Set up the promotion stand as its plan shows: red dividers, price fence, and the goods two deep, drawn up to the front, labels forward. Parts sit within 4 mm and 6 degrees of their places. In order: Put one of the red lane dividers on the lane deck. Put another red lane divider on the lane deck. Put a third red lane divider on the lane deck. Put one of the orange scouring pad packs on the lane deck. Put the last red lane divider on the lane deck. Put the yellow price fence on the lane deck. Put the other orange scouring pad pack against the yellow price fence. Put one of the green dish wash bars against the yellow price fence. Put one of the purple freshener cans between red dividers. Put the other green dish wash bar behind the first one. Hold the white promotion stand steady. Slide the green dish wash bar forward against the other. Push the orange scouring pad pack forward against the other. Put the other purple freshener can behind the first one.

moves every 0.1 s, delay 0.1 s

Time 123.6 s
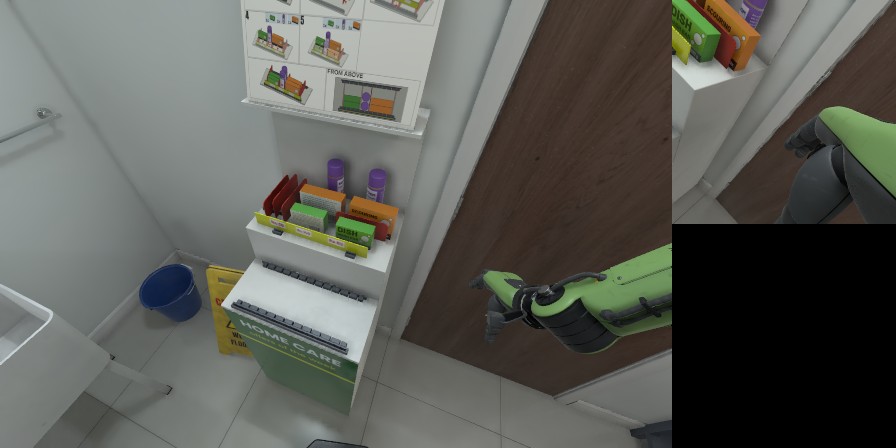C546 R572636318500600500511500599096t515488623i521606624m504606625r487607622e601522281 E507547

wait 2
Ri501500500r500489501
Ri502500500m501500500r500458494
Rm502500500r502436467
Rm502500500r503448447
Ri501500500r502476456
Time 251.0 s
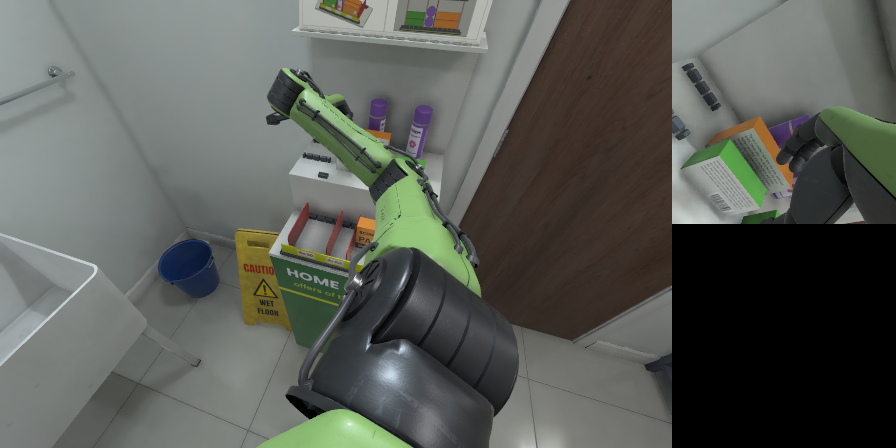C548 R503596421549587504525482595056t515511624i524582625m506582625r490540566e524584351 E438548

R518484540498503511500
R520490539498502512500
R519497535498501512500
R516504529497499511500
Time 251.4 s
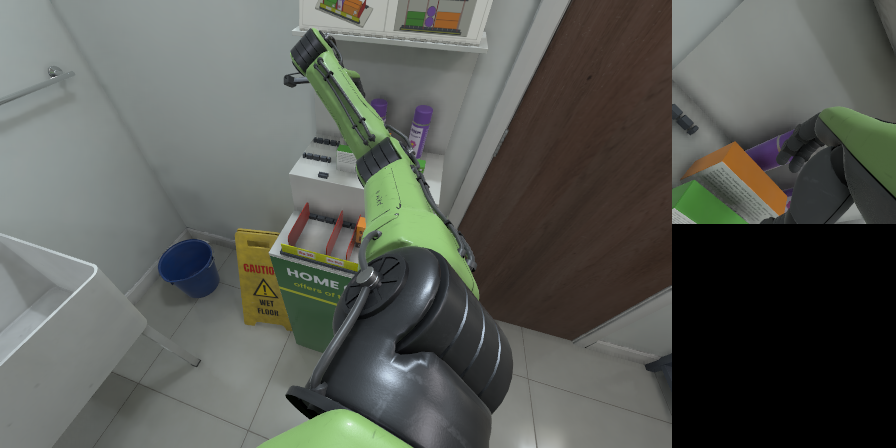C548 R510591437534594497532491594056t515511624i524582625m506582625r490540566e517574354 E438548

R512509523497498510500
R508509515499499507500
R504507509500499504500
R501504505500499502500
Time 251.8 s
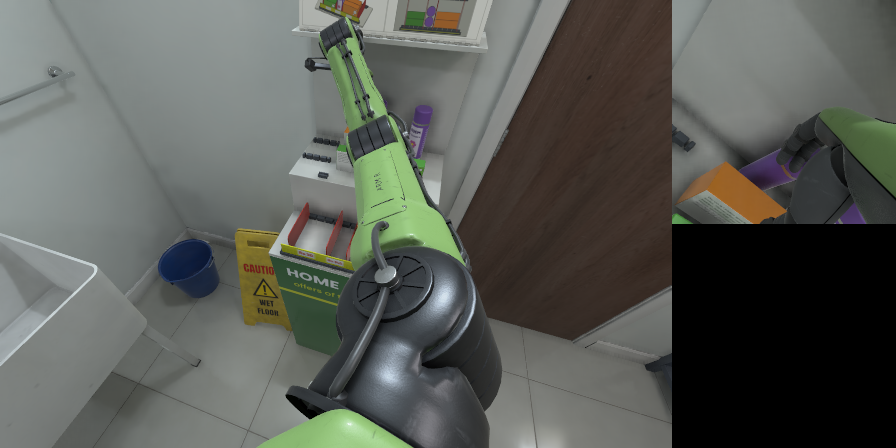C548 R515594445521598494532499595056t515511624i524582625m506582625r490540566e514568356 E438548

hold
hold
hold
R500500500
R500504500e500505500
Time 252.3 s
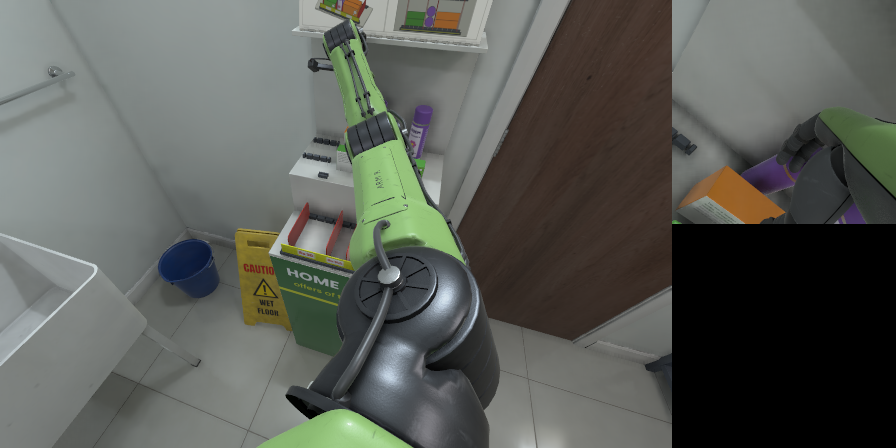C548 R515595446520598494531500595056t515511624i524582625m506582625r490540566e514568356 E438548

R500512499e500512500
R500520499e500519500
R500525500e500523500
R500526500e500523500
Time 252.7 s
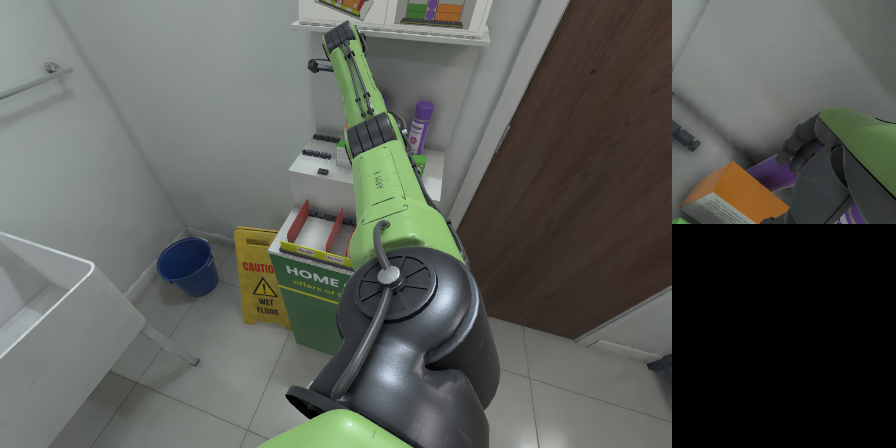C548 R515596446520598494531500595056t515511624i524582625m506582625r490540566e514569356 E438548

R500525499e500523500
R500522499e500522500
R500519499e500521500
R500512499e501517500
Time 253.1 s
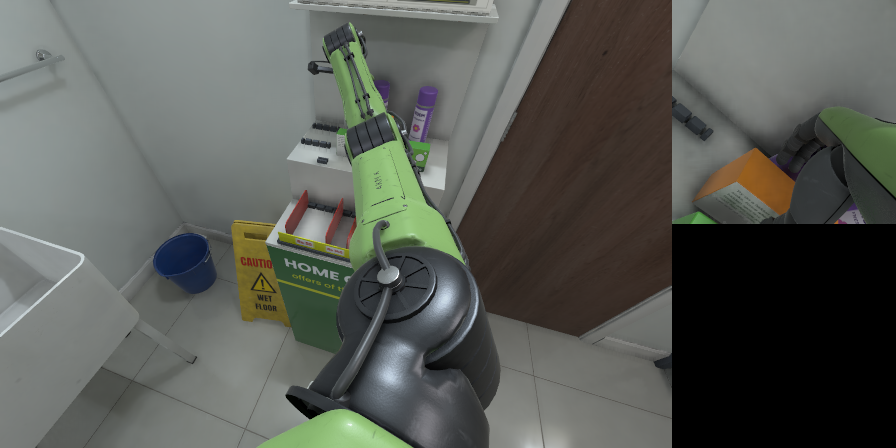C548 R515596446520598494531500595056t515511624i524582625m506582625r490540566e514569356 E438548

hold
hold
hold
hold
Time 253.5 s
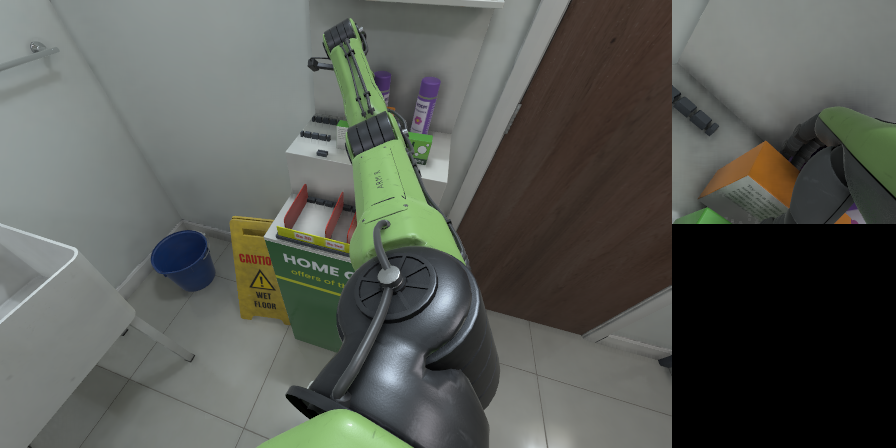C548 R515595446520598494531500595056t515511624i524582625m506582625r490540566e514568356 E438548

hold
R500501500t500507500i500495500m500495500
hold
Ri500495500m500495500
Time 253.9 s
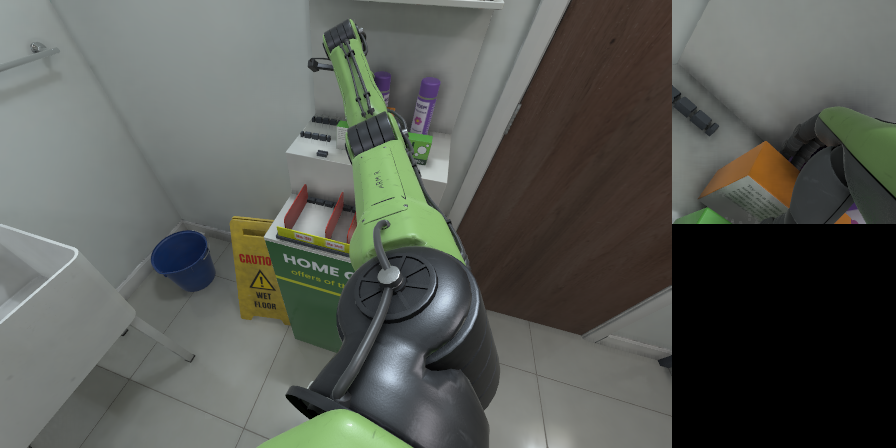C548 R515595446520598494531500595054t515512624i524581625m506582625r490540566e514568356 E438548

Rt500504500i500495500m500495500
Rt500503500i500495500m500495500
Rt500503500i500495500m500495500
Rt500504500i500495500m500495500
